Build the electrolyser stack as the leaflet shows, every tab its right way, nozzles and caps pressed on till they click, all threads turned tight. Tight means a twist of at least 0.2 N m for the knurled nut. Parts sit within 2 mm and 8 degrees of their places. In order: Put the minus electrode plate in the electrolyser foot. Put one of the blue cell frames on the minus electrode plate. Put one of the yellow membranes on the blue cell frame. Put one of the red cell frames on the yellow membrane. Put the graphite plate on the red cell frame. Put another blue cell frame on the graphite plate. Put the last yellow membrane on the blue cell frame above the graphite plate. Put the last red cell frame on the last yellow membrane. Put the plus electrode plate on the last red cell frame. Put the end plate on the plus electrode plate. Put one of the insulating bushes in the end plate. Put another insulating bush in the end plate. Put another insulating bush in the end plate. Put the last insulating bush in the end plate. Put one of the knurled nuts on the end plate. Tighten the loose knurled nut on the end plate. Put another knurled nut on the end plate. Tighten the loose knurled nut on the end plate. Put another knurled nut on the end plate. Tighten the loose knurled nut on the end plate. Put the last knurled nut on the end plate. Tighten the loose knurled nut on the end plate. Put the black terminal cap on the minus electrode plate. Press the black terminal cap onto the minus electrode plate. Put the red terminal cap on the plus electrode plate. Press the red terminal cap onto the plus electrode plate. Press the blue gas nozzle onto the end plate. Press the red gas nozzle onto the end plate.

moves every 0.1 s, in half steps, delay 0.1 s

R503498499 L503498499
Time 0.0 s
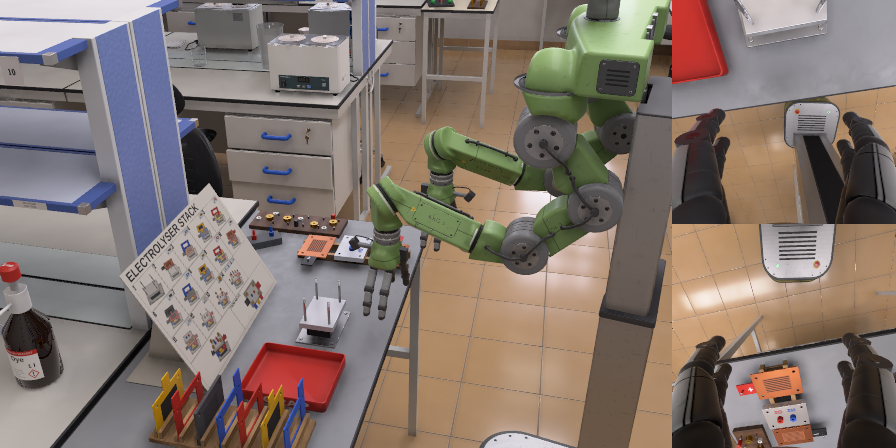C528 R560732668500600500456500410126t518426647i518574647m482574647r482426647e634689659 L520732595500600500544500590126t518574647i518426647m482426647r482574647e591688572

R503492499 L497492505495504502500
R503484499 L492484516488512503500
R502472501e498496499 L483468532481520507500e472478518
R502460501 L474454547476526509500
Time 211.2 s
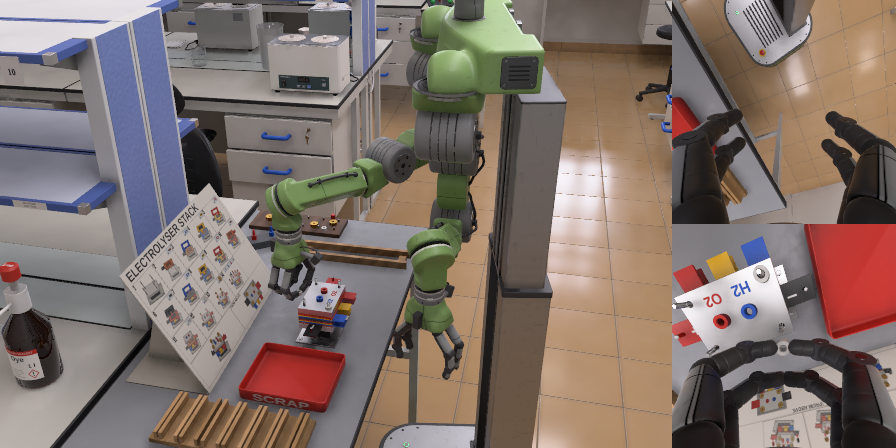C528 R465736606500600501444500417010t518487630i518512631m482506628r482494628e526672653 L537734540500600500578500438093t518554647i518446647m482445646r482555647e559693611

R502498501
hold
hold
R501500503
hold
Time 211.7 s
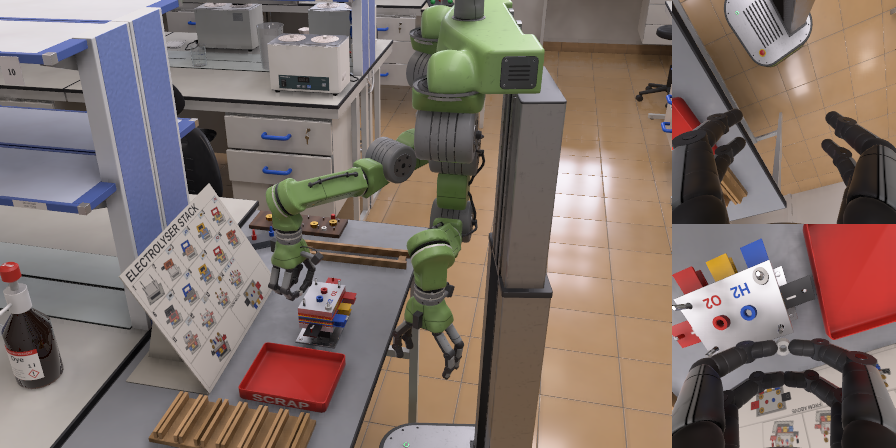C528 R465736606500600500444500417010t518487630i518512631m482506628r482494628e527672653 L537734540500600500578500438093t518554647i518446647m482445646r482555647e559693611

hold
hold
R511502496
R519508493
R518512495
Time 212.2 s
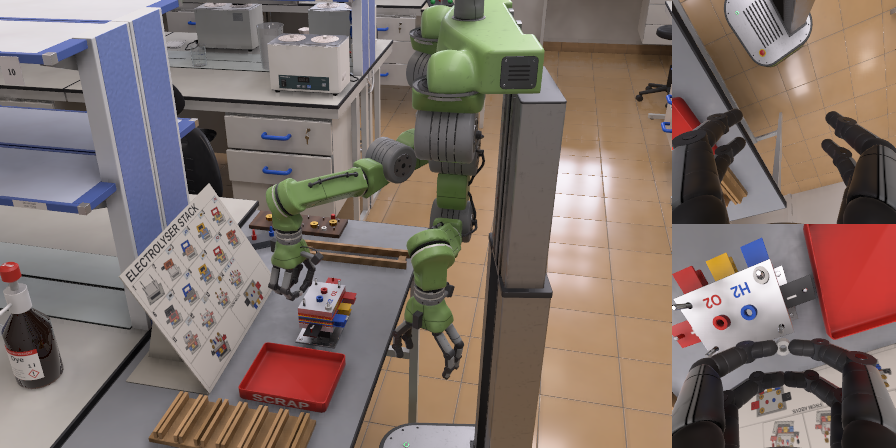C528 R465737606500600500444500417010t518487630i518512631m482506628r482494628e527672653 L537734540500600500578500438093t518554647i518446647m482445646r482555647e559693611

R510512498
R504514500
R502514501
R502514501
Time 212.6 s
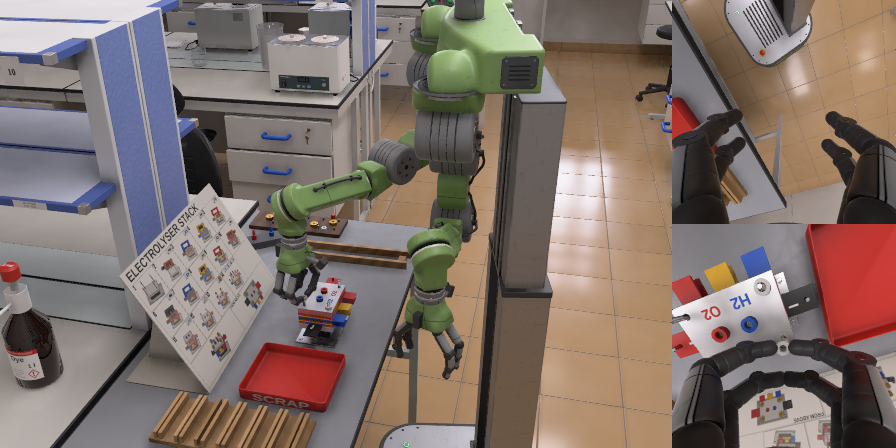C528 R468740605500600500444500417010t518487630i518512631m482506628r482494628e528674653 L537734540500600500578500438093t518554647i518446647m482445646r482555647e559693611

R502510501
R503508499
hold
R502502501
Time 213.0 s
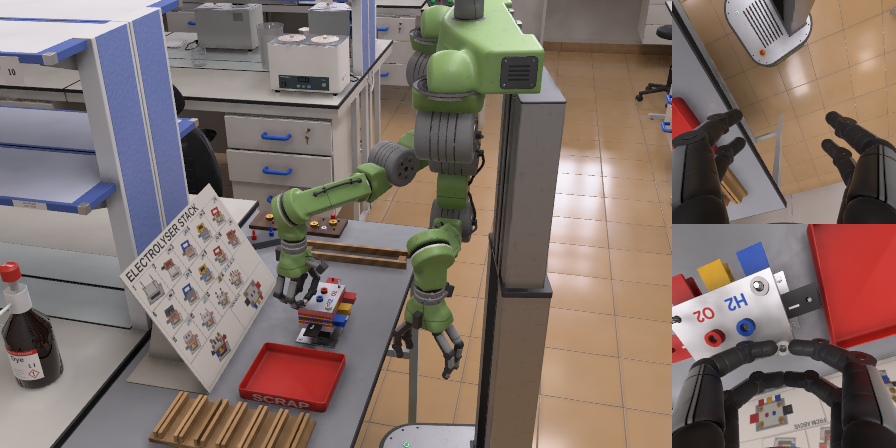C528 R468743605500600500444500417010t518487630i518512631m482506628r482494628e528675653 L537734540500600500578500438093t518554647i518446647m482445646r482555647e559693611

R502502501
hold
R501502503
R501504503
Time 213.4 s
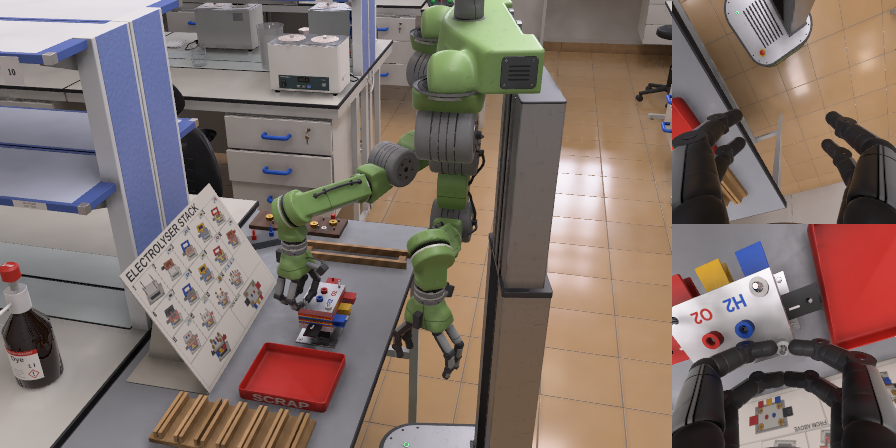C528 R468743605500600500444500417010t518487630i518512631m482506628r482494628e528675653 L537734540500600500578500438093t518554647i518446647m482445646r482555647e559693611

R502504501
hold
hold
hold
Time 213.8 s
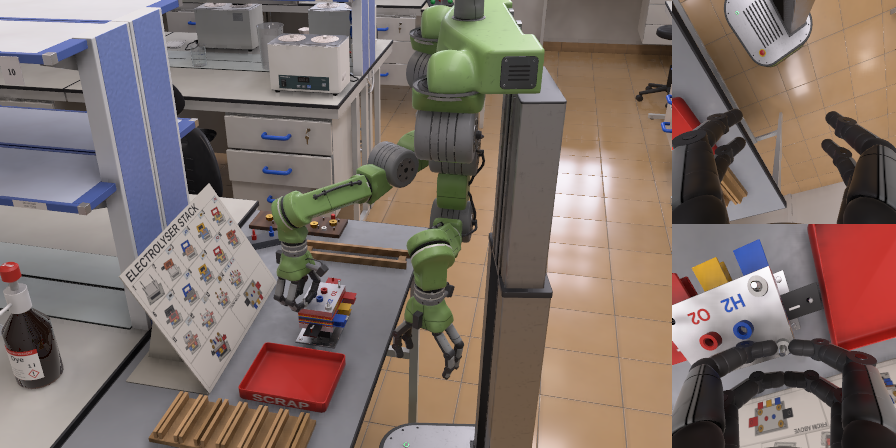C528 R468744605500600500444500417010t518487630i518512631m482506628r482494628e528675653 L537734540500600500578500438093t518554647i518446647m482445646r482555647e559693611

Rt500503499i500495498m500498499r500502499
Rt500499500i500499500m500499500r500501500
Ri500501500m500501500r500499500
Rt500499500i500502500m500502500r500498500
Rt500498500i500502500m500503500r500497500
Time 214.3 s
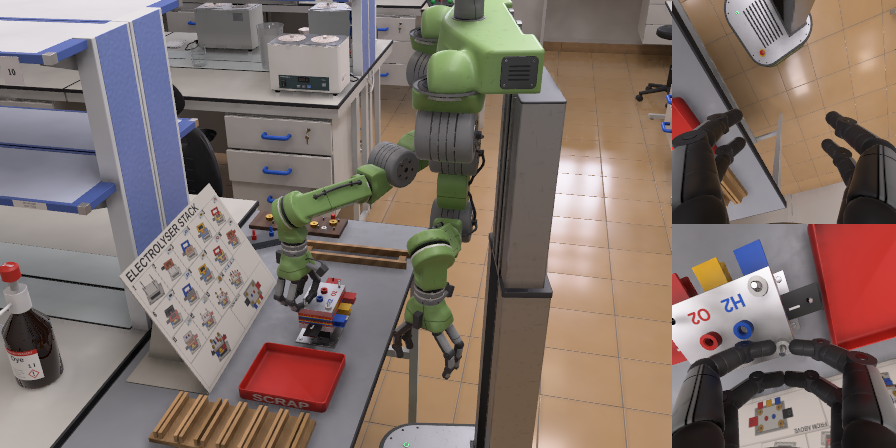C528 R468744605500600500444500417013t518485631i518514631m482508628r482492628e528675653 L537734540500600500578500438093t518554647i518446647m482445646r482555647e559693611

Rt500497500i500503500m500503500r500497500
Rt500494499i500506499m500509501r500492501
Rt500496500i500505500m500509502r500492502
Rt500499500i500502500r500493502
Rm500504501r500496501
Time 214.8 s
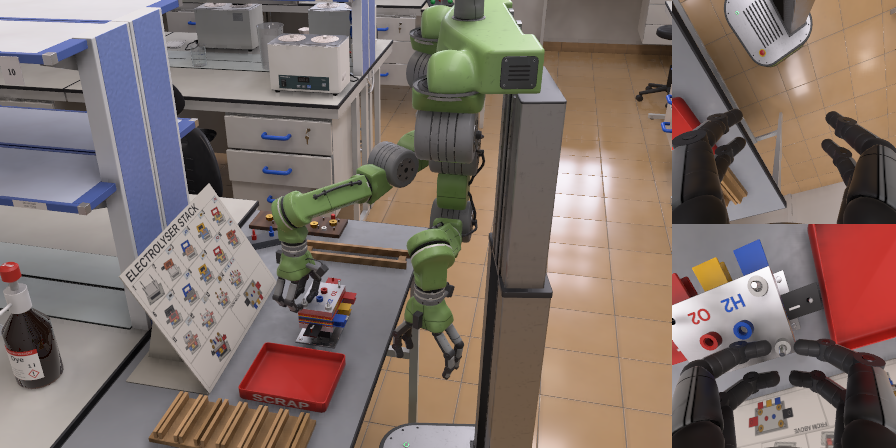C528 R468744605500600500444500417023t518480630i518519631m482514629r482486629e528675653 L537734540500600500578500438093t518554647i518446647m482445646r482555647e559693611

hold
Rt500501500
R502496501r500499500
R502490501
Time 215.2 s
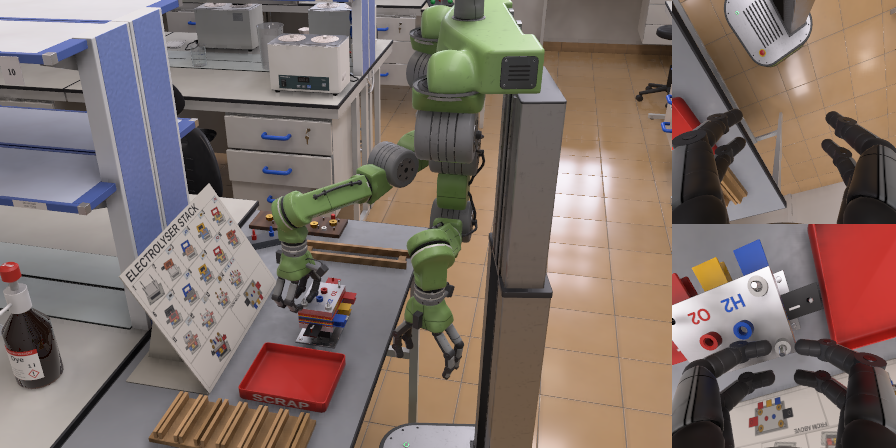C528 R468744605500600500444500417021t518481631i518519631m482518630r482482630e528675653 L537734540500600500578500438093t518554647i518446647m482445646r482555647e559693611

R501476503
R502462505500502500500
R502460521501508498500
R497468545503518497500
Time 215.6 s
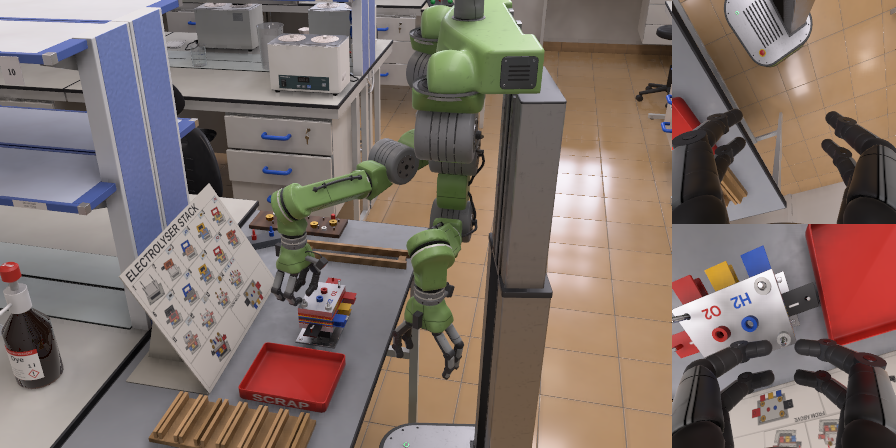C528 R468738606500600500443500418021t518481631i518519631m482518630r482481630e528674653 L537734540500600500578500438093t518554647i518446647m482445646r482555647e559693611

R490478575505530494500
R486486602508538493500e500502533
R485492619510544492500e501518536 Le500500500
R484496625510544492500e501512536
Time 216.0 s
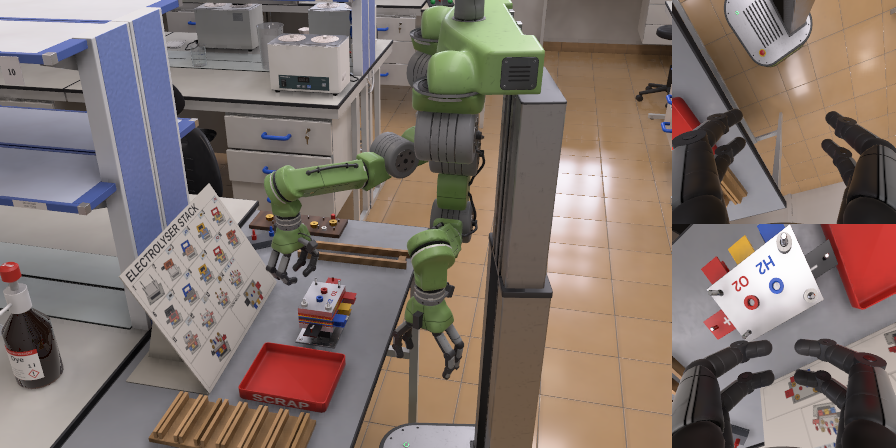C528 R465734623504600504426506433021t518481631i518519631m482518630r482481630e529672659 L537734540500600500578500438093t518554647i518446647m482445646r482555647e559693611

R484500629511544494500e499504535
R484506629511544494500e497512534 Le500498500
R485510628511544496500e492512532
R485510628512544497500e490504531
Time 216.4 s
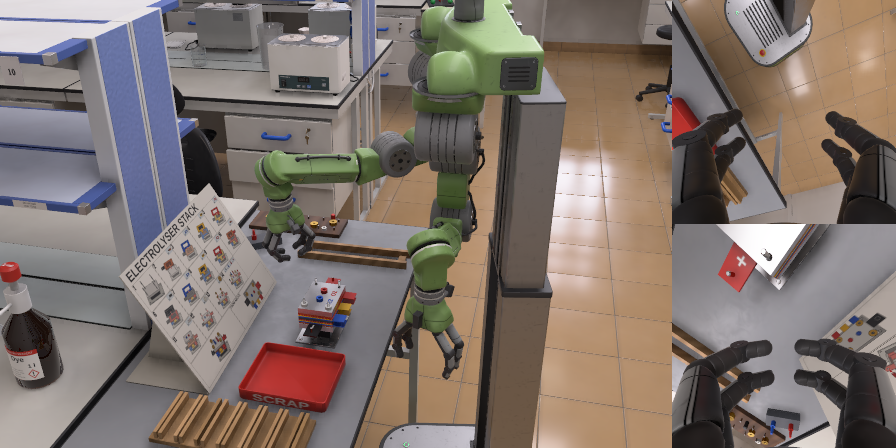C528 R462734650511599507409513461021t518481631i518519631m482518630r482481630e529674666 L537734540500600500578500438093t518554647i518446647m482445646r482555647e559692611

R486510630512544497500e486500531
R484512629512546499500e483496532
R482512628511546501500e480498533
R485514628510544502500e477502536
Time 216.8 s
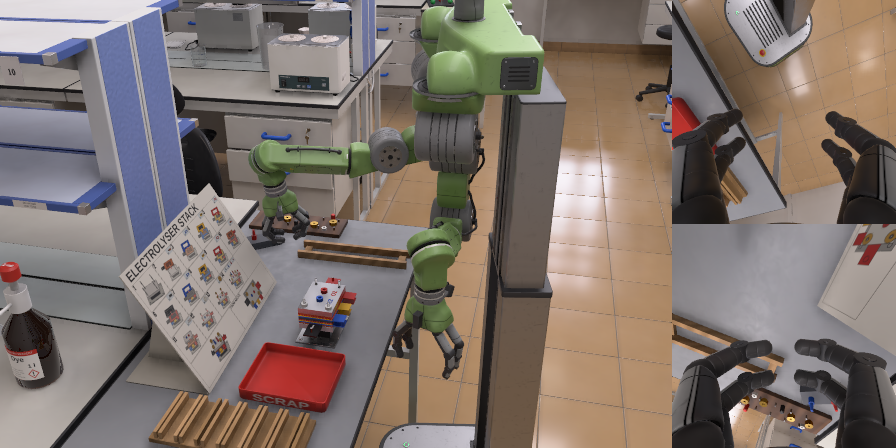C528 R459737678516598510402517494021t518481631i518519631m482518630r482481630e526674673 L537734540500600500578500438093t518554647i518446647m482445646r482555647e559692611

R485514628509544504500e473506538 Le500500500
R485514628509546504500
R482516628508548506500
R483518627510548507500
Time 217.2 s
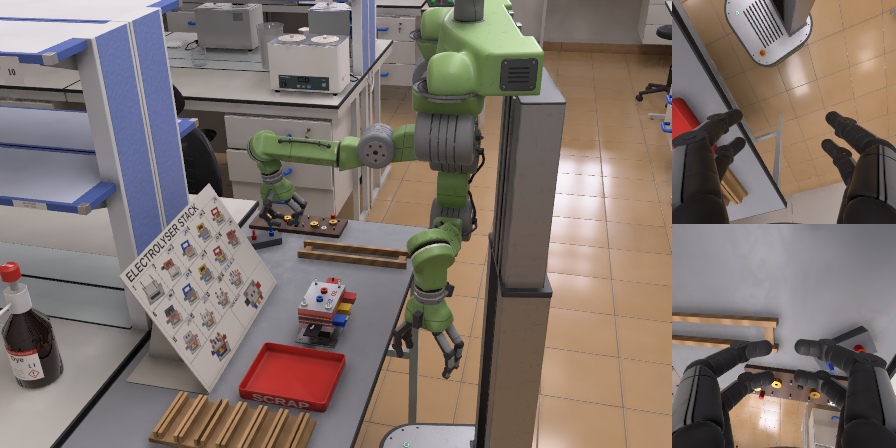C528 R455740705518598509405515528021t518481631i518519631m482518630r482481630e520675682 L537734540500600500578500438093t518554647i518446647m482445646r482555647e559692611

R483518627509548509500
R483520627508550512500
R483524627505552513500
R481528626504556515500
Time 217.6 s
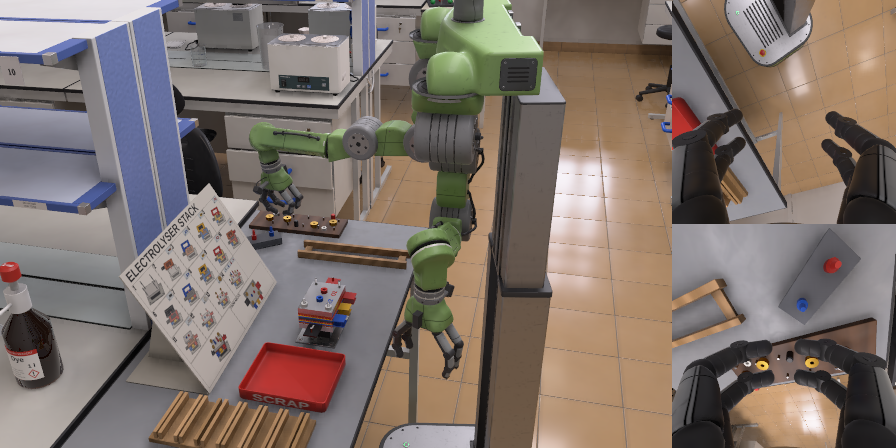C528 R451745732516598507421508561021t518481631i518519631m482518630r482481630e512674694 L537734540500600500578500438093t518554647i518446647m482445646r482555647e559692611

R481532617502558519500
R483536604501560522500
R486534582499554522500
R490526555499542517500
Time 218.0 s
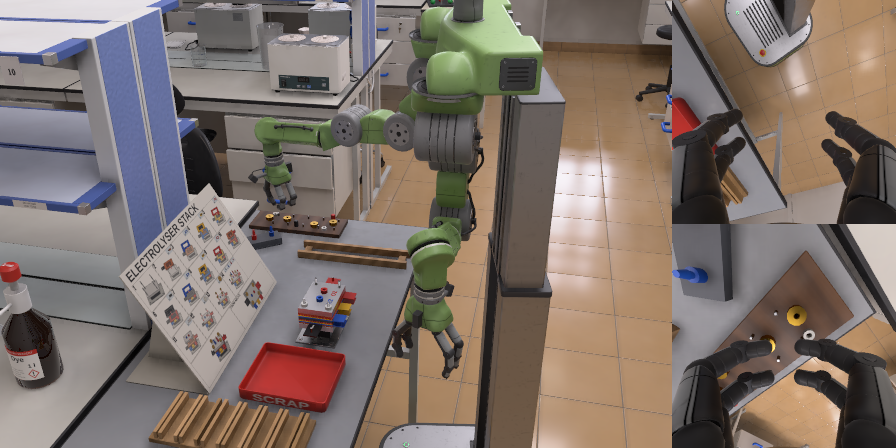C528 R447753755506600501453502588021t518481631i518519631m482518630r482481630e505671709 L537734541500600500578500438093t518554647i518446647m482445646r482555647e558692611

R495514531499526513500
R498504510501512507500
R500500500
hold
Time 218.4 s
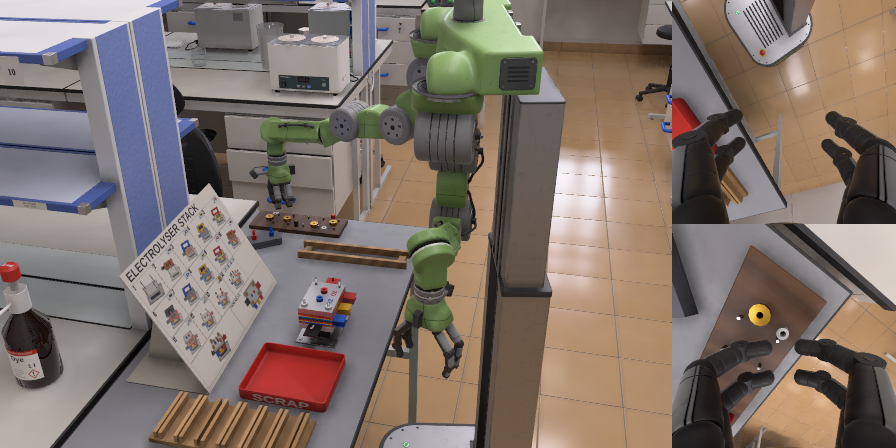C528 R446756761500600500468500595021t518481631i518519631m482518630r482481630e504670716 L537734541500600500578500438093t518554647i518446647m482445646r482555647e558692611

R501498498
hold
hold
hold
R502496496
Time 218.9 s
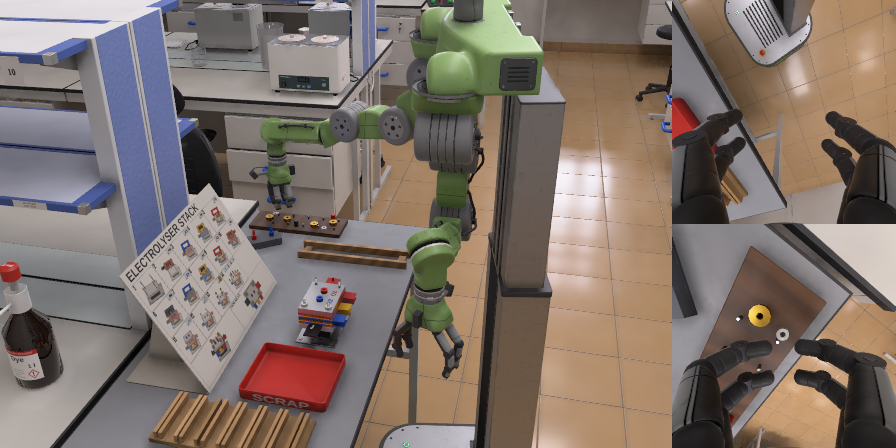C528 R446756761500600500468500595021t518481631i518519631m482518630r482481630e504670715 L537734541500600500578500438093t518554647i518446647m482445646r482555647e559692611

hold
hold
R501498498
R501500498e493484506 Le501488503
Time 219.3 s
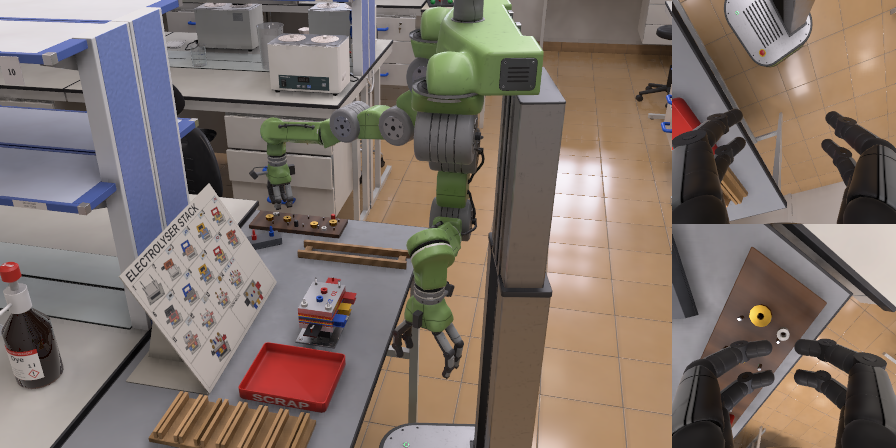C528 R446756761500600500468500595021t518481631i518519631m482518630r482481630e504670715 L537734540500600500578500438093t518554647i518446647m482445646r482555647e559692611

R501512498
R499522497500500500500
R500528496
R499524497
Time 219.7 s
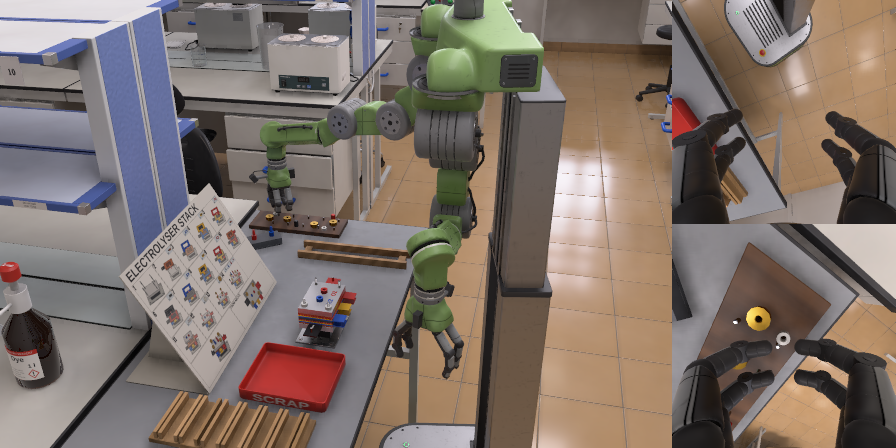C528 R446759761500600500468500595021t518481631i518519631m482518630r482481630e503668716 L537734540500600500578500438093t518554647i518446647m482445646r482555647e559691611

R502522496500500500500
R503516497
R503508499
Re503514497 Le502498501
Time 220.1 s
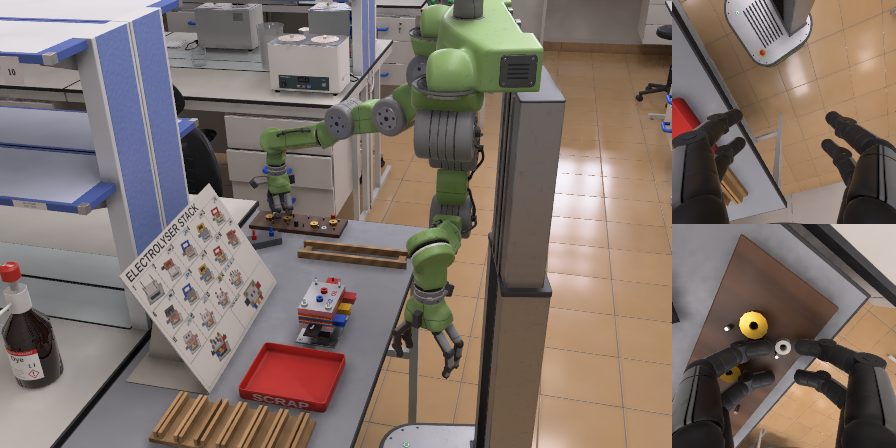C528 R445764761500600500468500595021t518481631i518519631m482518630r482482630e501669718 L537734541500600500578500438093t518554647i518446647m482445646r482555647e559691611

R502500496r500499501
hold
Rt500503500i500497500m500498500r500502501
Rt500505500i500495500m500495500r500505500
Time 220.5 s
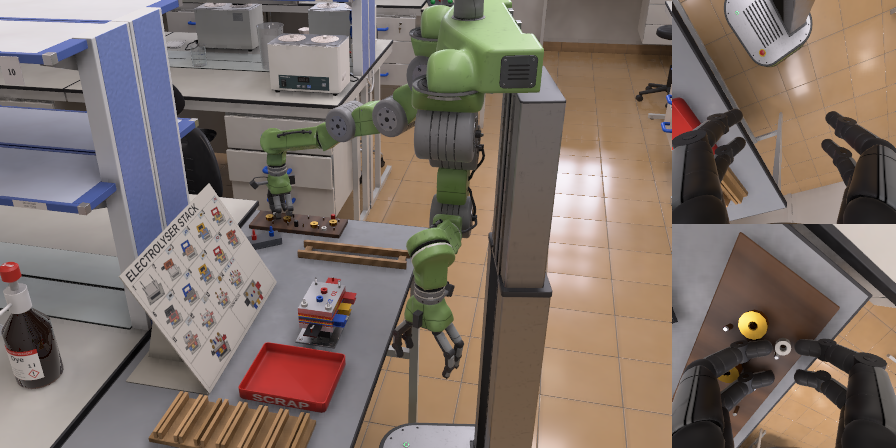C528 R445764761500600500468500595021t518481631i518519631m482518630r482482631e502670717 L537734540500600500578500438093t518554647i518446647m482445646r482555647e559690611

hold
Rt500504500i500495500m500495500r500505500
Rt500503500i500495500m500495500r500505500
Rt500499499i500498499m500499499r500501499
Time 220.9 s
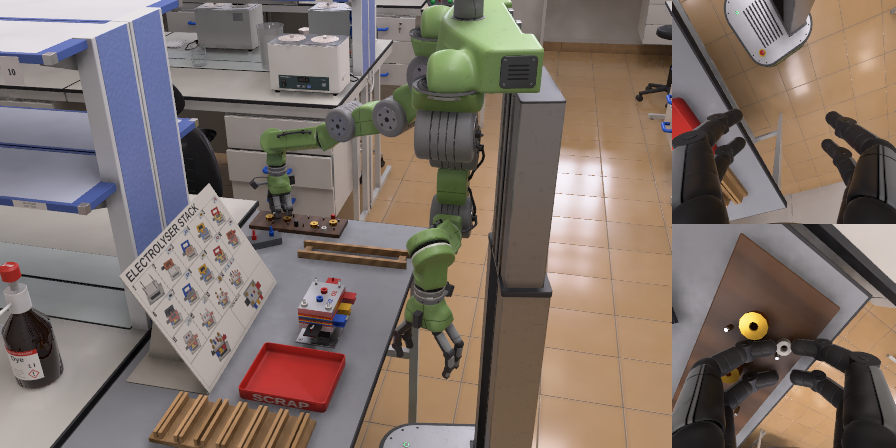C528 R445764761500600500468500595012t518486631i518514631m482512630r482487631e502670717 L537734540500600500578500438093t518554647i518446647m482445646r482555647e559690611

Rt500501497i500494496m500496497r500504497
Rt500504496i500491494m500493495r500507495
Rt500506497i500491495r500508496
Rt500507497i500491496m500493497r500507497
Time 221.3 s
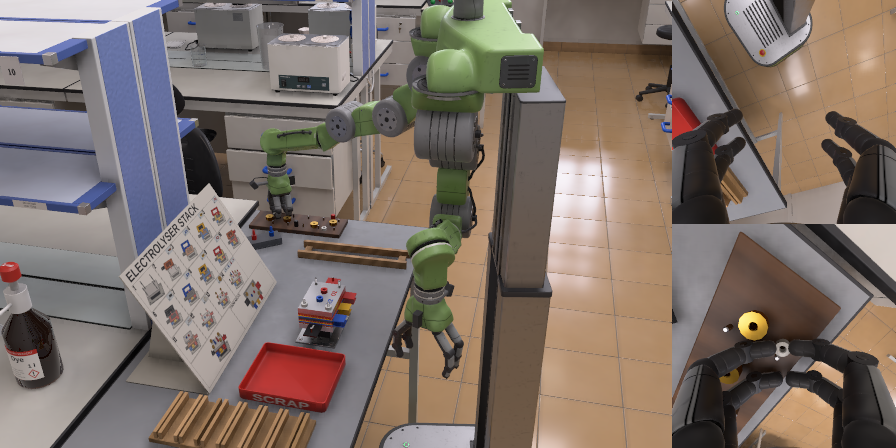C528 R445764760500600500468500595010t518486629i518512629m482507627r482492627e502671717 L537734541500600500578500438093t518554647i518446647m482445646r482555647e559690611

hold
Rt500507498i500490497m500495499
Ri500490495
R501496498
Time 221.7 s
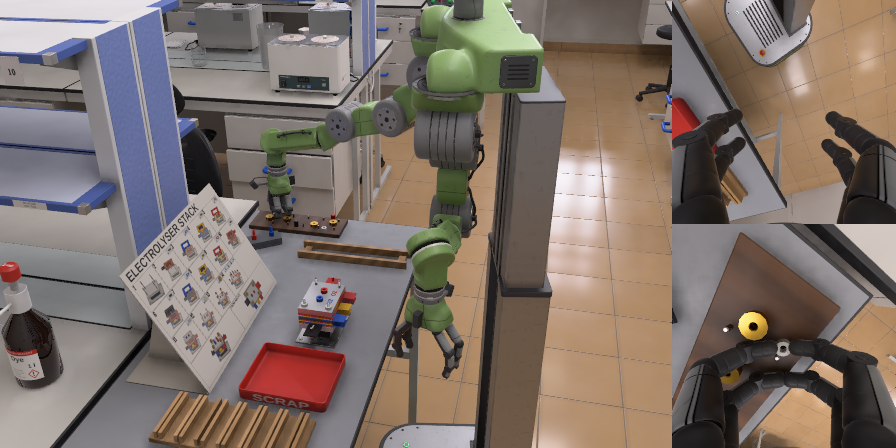C528 R445764760500600500468500595010t518487630i518512630m482506627r482493627e502670717 L537734540500600500578500438093t518554647i518446647m482445646r482555647e559690611

R501484498
R502470496500498500500
R504458491501490498500
R507452481503480495500
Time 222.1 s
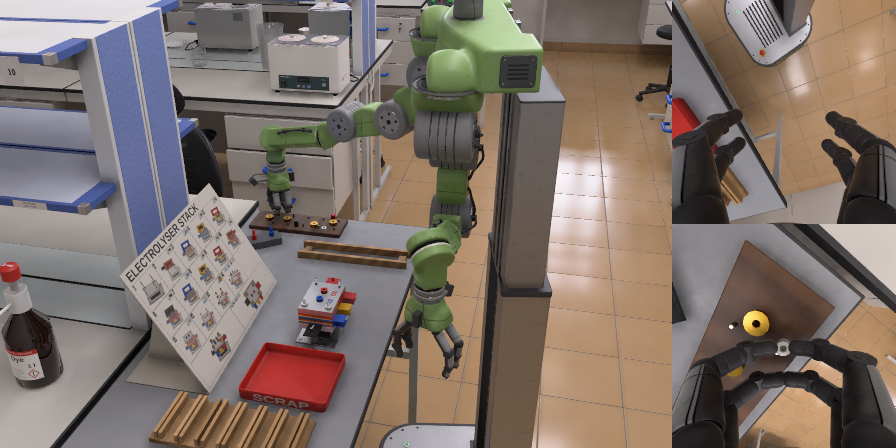C528 R445759760500600500465500594010t518487631i518512630m482506628r482493628e503670716 L537734541500600500578500438093t518554647i518446647m482445646r482555647e559690611

R511452461505464489500e515510463
R517458444507448485500e519524449
R518464427505438485500i500491495m500497498r500504498e525524441 Le501506498
R519466412504436486500e529520438 Le501512498
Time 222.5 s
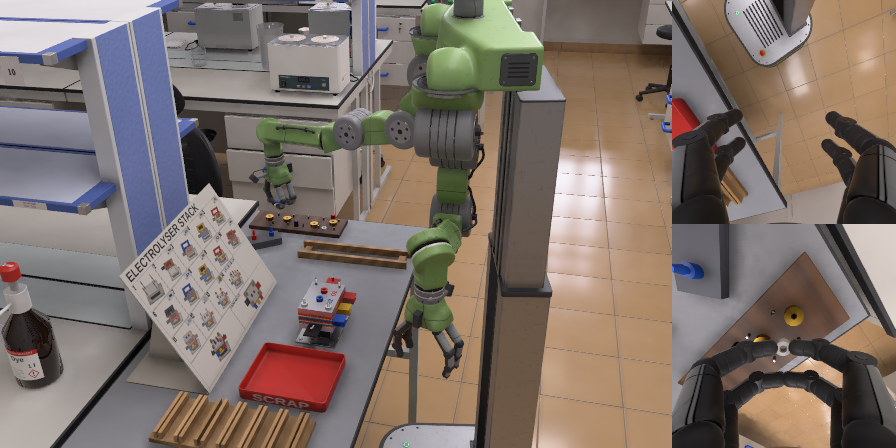C528 R448751752507600505440500580010t518487631i518512630m482506628r482493628e506673709 L537734541500600500578500438093t518554647i518446647m482445646r482555647e559690612

R522468400501436487500
R524470392499434488500
R522474385496434489500
R521476379496436489500
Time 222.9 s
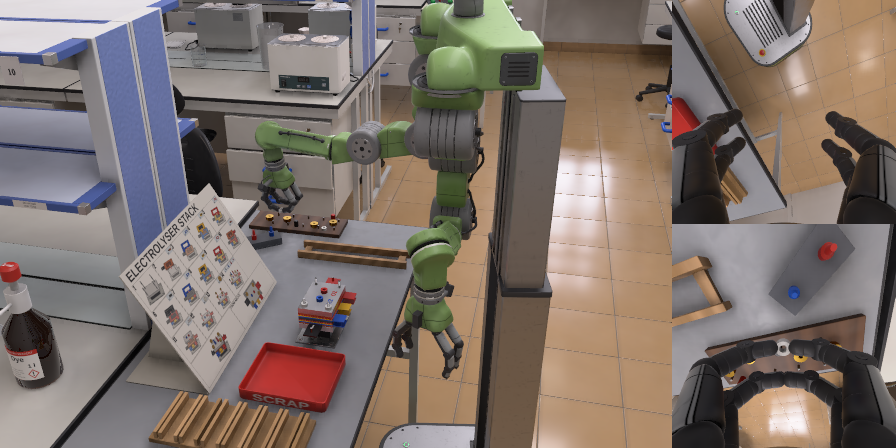C528 R452744731510599511410505544010t518487630i518513630m482506627r482493628e515677695 L537734540500600500578500438093t518554647i518446647m482445646r482555647e559691611

R520480377495438491500
R520482377494438493500
R520482377494438495500
R520482377493440497500
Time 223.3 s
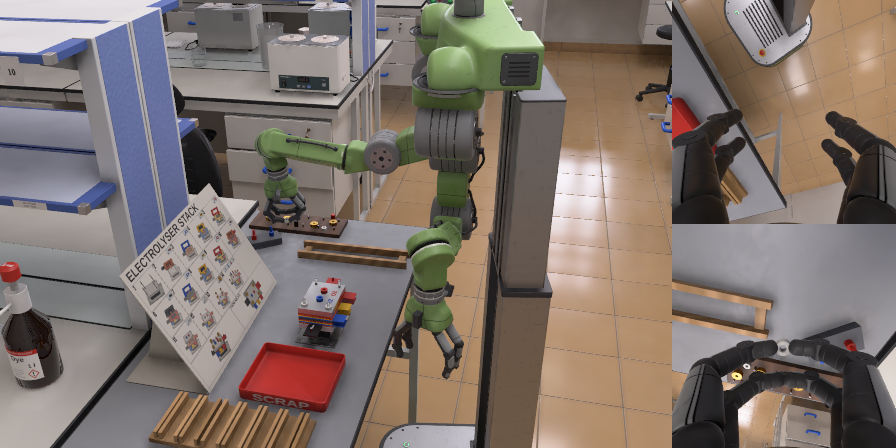C528 R456740705509599514400509499010t518487630i518513630m482506627r482493628e524679683 L537734540500600500578500438093t518554647i518446647m482445646r482555647e559691611

R520484377493442497500
R520486377492442498500e530508470
R520488377492442498500
R520488377492442498500
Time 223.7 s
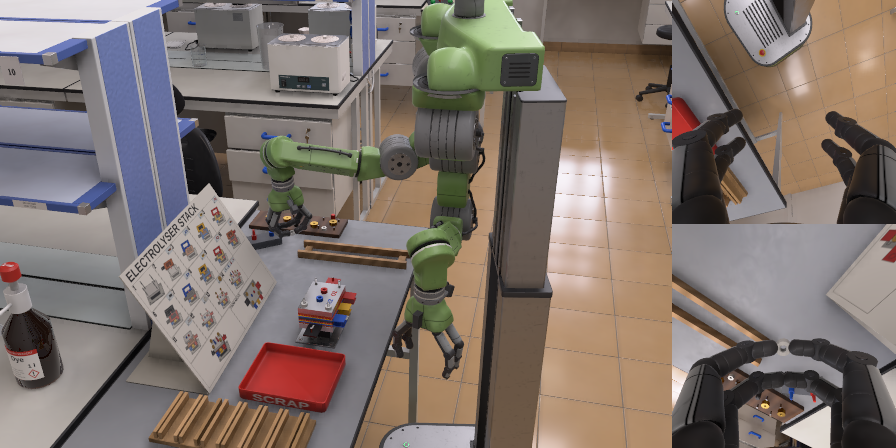C528 R460736679504599513410509457010t518487630i518513630m482506627r482493628e533680675 L537734540500600500578500438093t518554647i518446647m482445646r482555647e559692611

R520488377491444500500
R521492378489446499500
R524494377489446499500
R528498378489448499500
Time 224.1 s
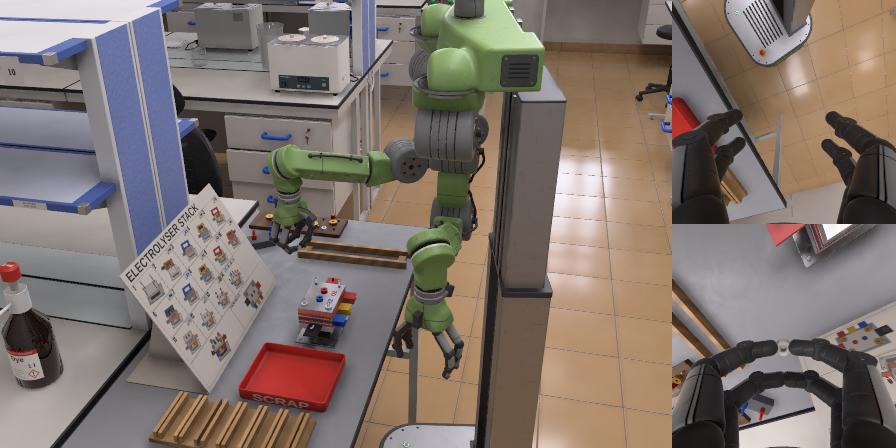C528 R464734650499600508438506421010t518487630i518513630m482506627r482493628e537680669 L537734540500600500578500438093t518554647i518446647m482445646r482555647e559692611

R531504391490452498500
R528508405490460498500
R523510431490472498500
R517508455493482497500
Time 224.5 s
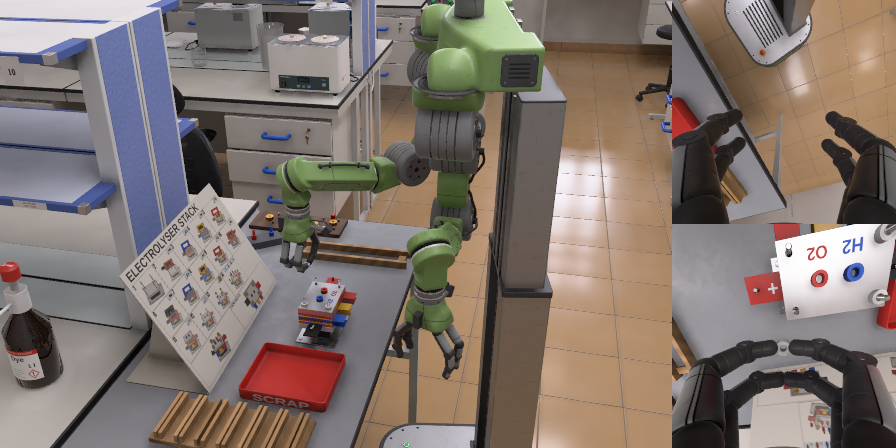C528 R469735632499600502462502408010t518487630i518513630m482506627r482493628e538681666 L537734540500600500578500438093t518554647i518446647m482445646r482555647e559692611

R510506478496490498500
hold
hold
hold
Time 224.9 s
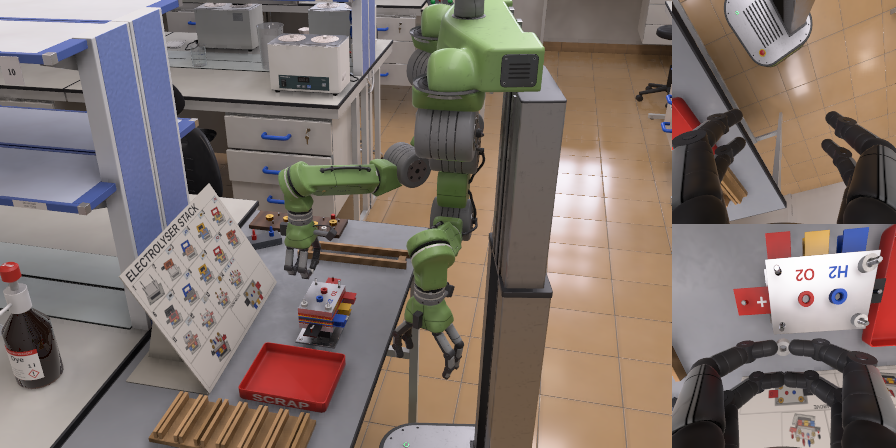C528 R471736628500600500468500405010t518487630i518513630m482506627r482493628e537681665 L537734540500600500578500438093t518554647i518446647m482445646r482555647e559692611

hold
hold
R502500501
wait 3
R512504499
R520510496
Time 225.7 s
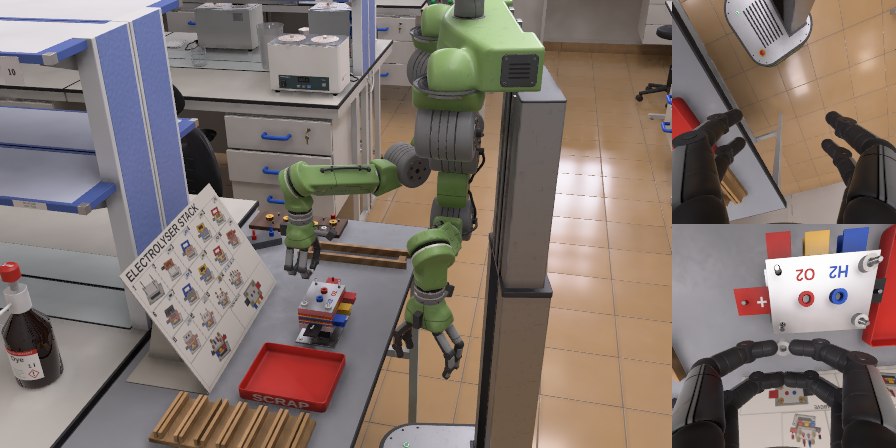C528 R471736628500600500468500405010t518487630i518513630m482506627r482493628e538681665 L537734540500600500578500438093t518554647i518446647m482445646r482555647e559692611

R520514496
R512514497
R505516498
R503516499
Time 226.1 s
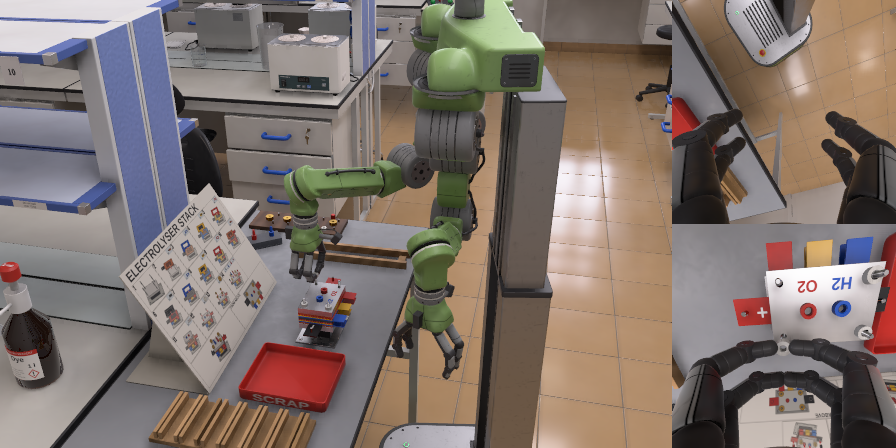C528 R474738627500600500468500405010t518487630i518513630m482506627r482493628e540683666 L537734540500600500578500438093t518554647i518446647m482445646r482555647e559692611

R502514501
R502512501e500510500
R502508501e500510500
R502506501e500508500 Le499492502
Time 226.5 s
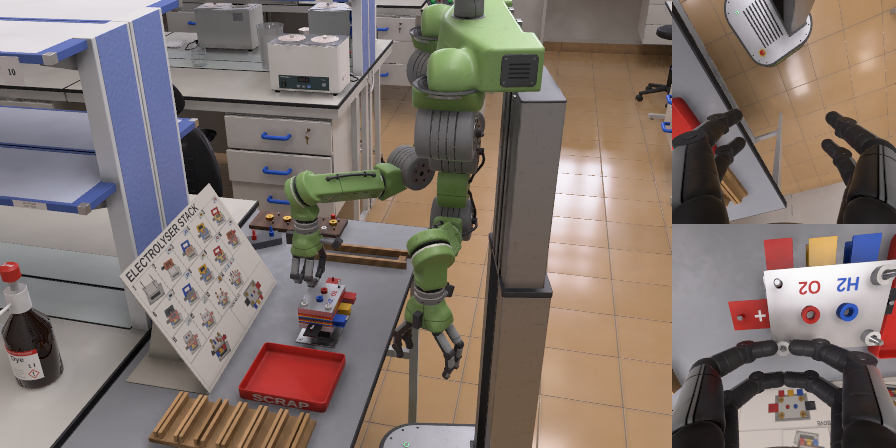C528 R474742627500600500468500405010t518487630i518513630m482506627r482493628e540685666 L537734540500600500578500438093t518554647i518446647m482445646r482555647e559692611

hold
R499502502
R500502500
R500502500
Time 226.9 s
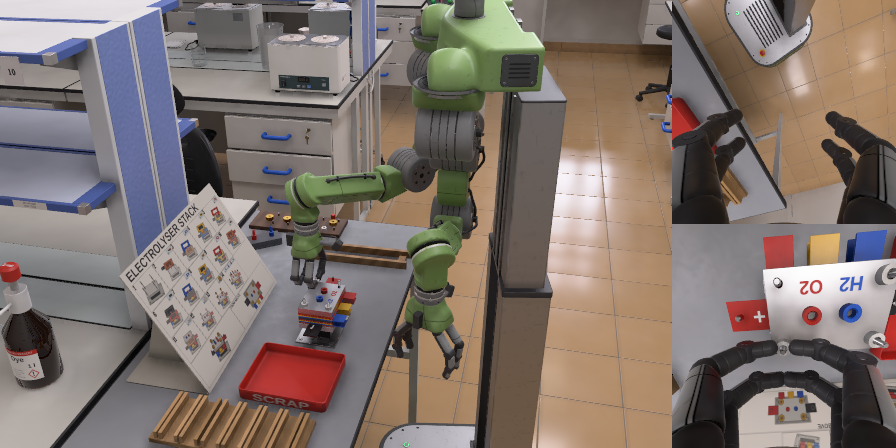C528 R474743627500600500468500405010t518487630i518513630m482506627r482493628e540685666 L537734540500600500578500438093t518554647i518446647m482445646r482555647e559691611

R503504499
R502504501
hold
R502500501
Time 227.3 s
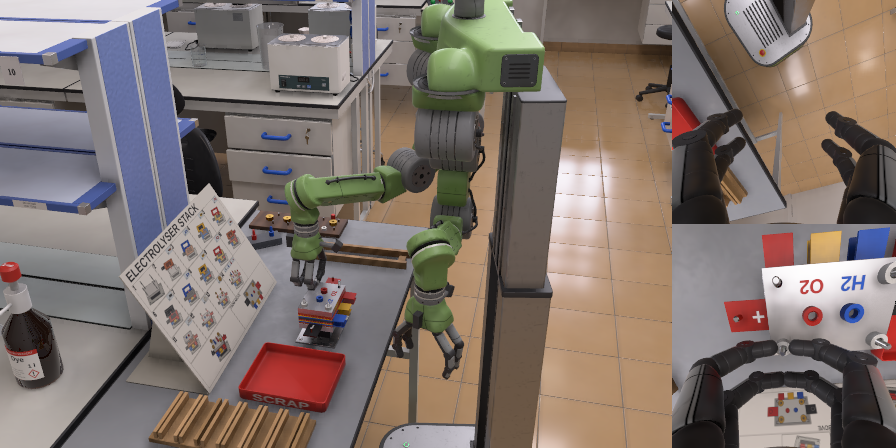C528 R474744627500600500468500405010t518487630i518513630m482506627r482493628e540685666 L537734540500600500578500438093t518554647i518446647m482445646r482555647e559691611

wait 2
Rt500505497i500493497m500498499r500503499
Rt500502499i500497499m500499500r500501500
Rt500499500i500501500m500501500r500499500
Rt500498500m500501500
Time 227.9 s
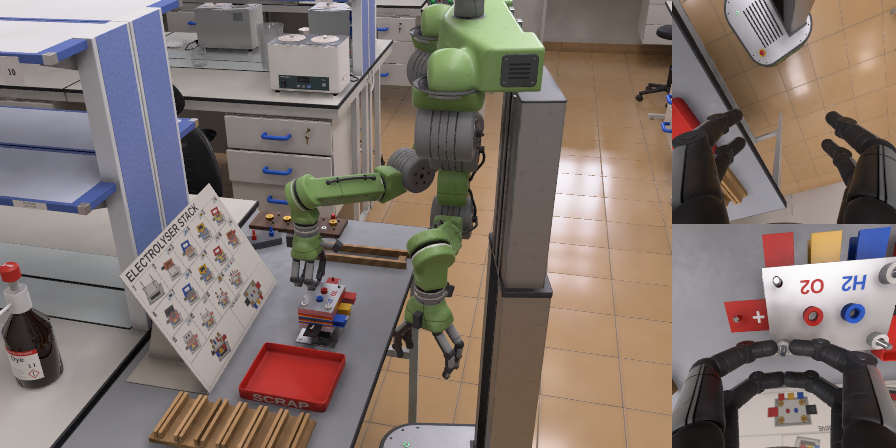C528 R474744627500600500468500405011t518487631i518513631m482506628r482493628e540685666 L537734540500600500578500438093t518554647i518446647m482445646r482555647e559691611

Rt500498500i500502500m500502500r500498500
Rt500498500m500503500r500497500
Rt500495500i500506500m500508501r500492501
Rt500496500i500505500m500509502r500492502
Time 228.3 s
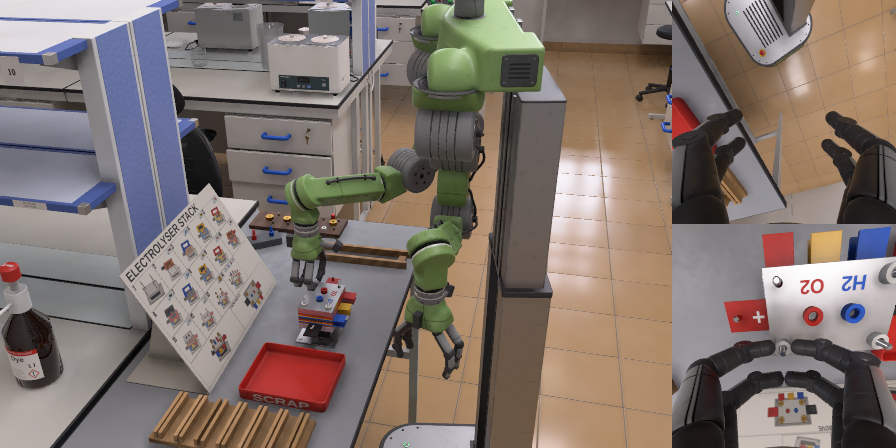C528 R474744627500600500468500405015t518484631i518515631m482508628r482491628e540685666 L537734540500600500578500438093t518554647i518446647m482445646r482555647e559691611

Rt500498500i500503500m500508502r500493502
hold
Rm500503501r500497501
hold
